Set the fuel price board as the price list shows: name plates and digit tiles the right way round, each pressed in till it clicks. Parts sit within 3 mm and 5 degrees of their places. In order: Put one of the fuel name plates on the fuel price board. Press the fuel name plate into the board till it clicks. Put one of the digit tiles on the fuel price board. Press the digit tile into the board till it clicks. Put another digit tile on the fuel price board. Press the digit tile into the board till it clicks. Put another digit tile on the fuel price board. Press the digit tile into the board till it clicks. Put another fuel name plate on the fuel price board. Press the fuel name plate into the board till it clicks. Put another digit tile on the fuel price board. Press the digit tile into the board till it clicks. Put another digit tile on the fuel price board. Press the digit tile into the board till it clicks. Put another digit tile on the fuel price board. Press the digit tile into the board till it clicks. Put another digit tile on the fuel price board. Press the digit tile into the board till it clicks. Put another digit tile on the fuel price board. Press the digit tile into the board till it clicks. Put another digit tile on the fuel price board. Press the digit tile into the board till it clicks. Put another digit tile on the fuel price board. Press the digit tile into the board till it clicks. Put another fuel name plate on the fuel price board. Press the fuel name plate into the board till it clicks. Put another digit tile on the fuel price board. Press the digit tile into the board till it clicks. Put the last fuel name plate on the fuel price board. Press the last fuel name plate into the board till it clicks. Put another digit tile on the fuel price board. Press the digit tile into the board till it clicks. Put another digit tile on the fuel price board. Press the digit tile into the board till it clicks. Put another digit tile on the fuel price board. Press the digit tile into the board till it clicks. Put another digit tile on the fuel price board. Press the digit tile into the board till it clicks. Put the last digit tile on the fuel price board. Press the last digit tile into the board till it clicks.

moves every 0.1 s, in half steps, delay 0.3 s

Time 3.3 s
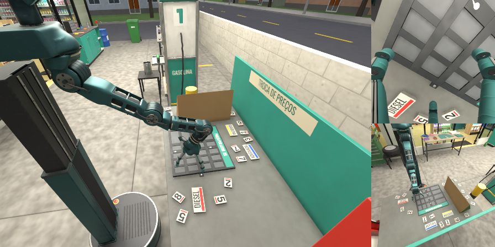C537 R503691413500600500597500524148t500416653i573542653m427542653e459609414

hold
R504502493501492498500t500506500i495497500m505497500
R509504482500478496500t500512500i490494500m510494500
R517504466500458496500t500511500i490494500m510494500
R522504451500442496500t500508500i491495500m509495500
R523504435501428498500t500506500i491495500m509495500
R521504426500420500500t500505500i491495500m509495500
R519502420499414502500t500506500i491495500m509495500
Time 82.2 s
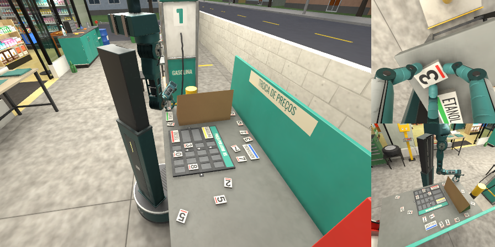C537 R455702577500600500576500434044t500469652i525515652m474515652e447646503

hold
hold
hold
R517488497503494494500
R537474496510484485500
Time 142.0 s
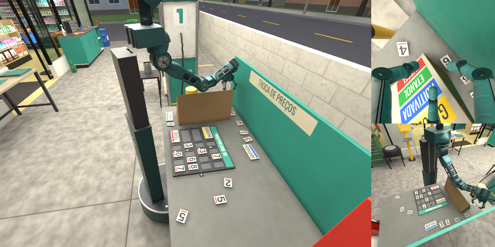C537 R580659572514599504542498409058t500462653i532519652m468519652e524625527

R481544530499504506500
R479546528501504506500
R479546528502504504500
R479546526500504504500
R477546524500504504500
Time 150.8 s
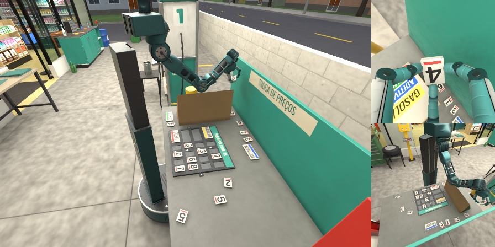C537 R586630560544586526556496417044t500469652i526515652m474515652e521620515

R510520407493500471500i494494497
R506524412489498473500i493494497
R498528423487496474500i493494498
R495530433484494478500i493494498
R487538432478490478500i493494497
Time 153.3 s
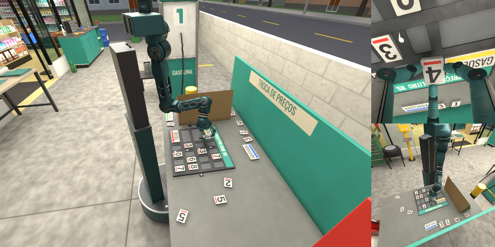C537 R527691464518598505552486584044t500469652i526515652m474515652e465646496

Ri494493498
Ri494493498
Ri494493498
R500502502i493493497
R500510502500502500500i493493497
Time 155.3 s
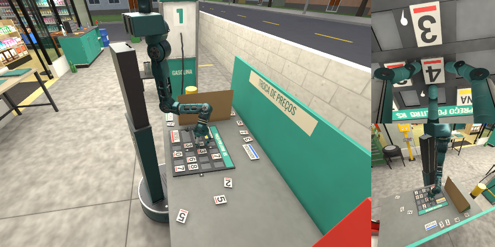C537 R519699460500600500548500588052t500466652i530517653m471517652e465646496

R496500502t500508500i493496500m507496500
R496502502t500504499i494497498m505497498
Rt500502500i498499500m501499500
Rt500501500i498499500m501499500
R500502500t500504499i495497498m505497499
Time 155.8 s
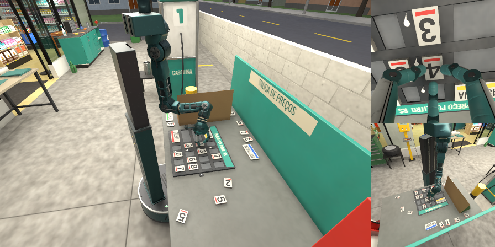C537 R519696460500600500548500588030t500477652i520512653m479512652e465646496

R500504500t500502500i499499500m502499500
R500510500t500503499i497498499m502499499
R500514500t500500501i502501501m500500501
R500520500t500501499i498499499m502499499
R500524502t500499501i502501501m499500501
R500526502t500498501
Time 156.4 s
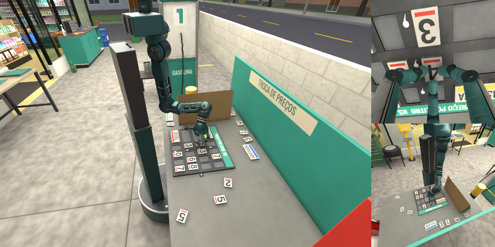C537 R519697460500600500548500588022t500481652i516509652m483510651e465646496

Rt500500501i500500501m501500500
Rt500503499i496497498m505497498
hold
R500520502502500500500i496498499m504498499
R500500504t500500501i500500501m500500501
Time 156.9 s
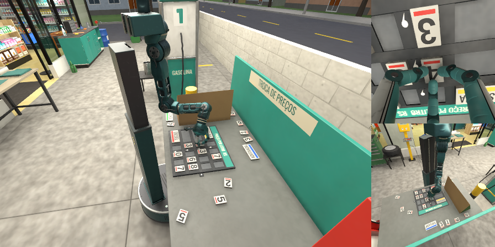C537 R519699460501600499548500588020t500481651i516509651m484509651e465646496

R505478509502498500500t500496503i504502503m496502503
R526470519502490500500t500499503i501501503m499500503
R551470532502480498500t500502502
R573478548502470498500t500504501i497498501m503498501
R590480558500462496500t500506500i496498500m505497500
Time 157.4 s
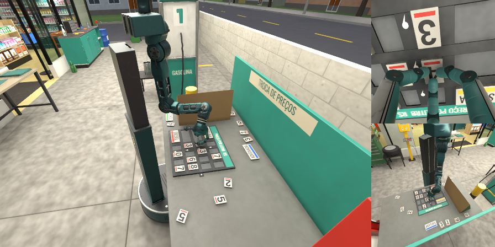C537 R518698460500600500548500588016t500482651i513508650m487508651e465646496

R601486565501458494500t500506500i495497500m505497500
R603490568501458494500t500502499i498499499m502499499
R601494569501458494500t500502499i498499499m502499499
R599496571501458492500t500502500i499499500
R599500571501458488500m501500500
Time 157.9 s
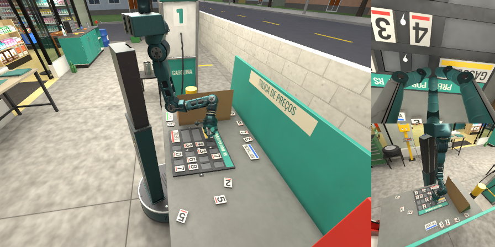C537 R537692472502600500523499597008t500488653i511506653m490506653e476645496

R599500569502460486500t500501500
R599500569502460484500
R599502569502460482500
R595504567502462480500
R591504566505462476500
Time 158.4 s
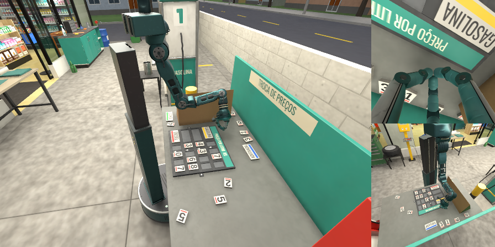C537 R563691490509600502486499599003t500490653i509505652m491505652e491641500

R586504562505464474500
R580508557505468472500
R569508548507474477500
R554508538506478479500
R538506524506484485500
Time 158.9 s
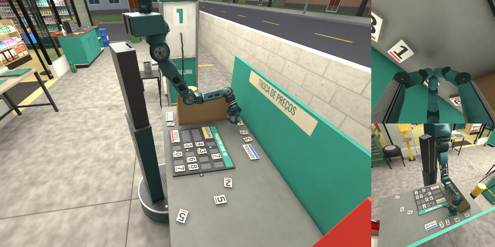C537 R588692508523597510454502588003t500490652i509505652m491505652e501636505

R521506514505490490500
R510502505
hold
hold
hold
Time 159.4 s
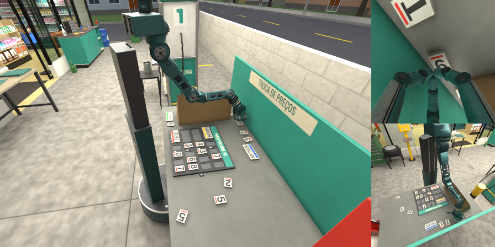C537 R601694517535592519439507579003t500490652i509505652m491505652e506634507

hold
R496518504
R493534507
R493540505
R498530502
R492516495
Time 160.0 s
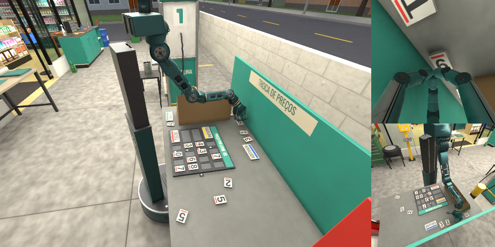C537 R601695517536591520439507579003t500490652i509505652m491505652e506634507

R481508490
R464506480
R450506474i503502502
R443506470
R443506470i504502503
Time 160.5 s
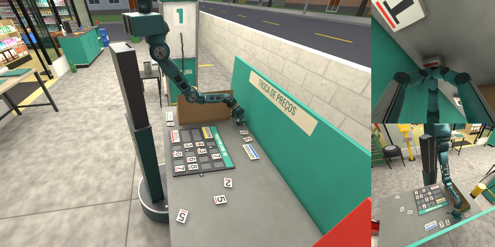C537 R599700517536591520439507579002t500490652i506504651m491505652e505634506

R443506468i505503503
R445506470i505503503
R456506475
R470504485t500497500i509505503m498501500
R483492492i510506503
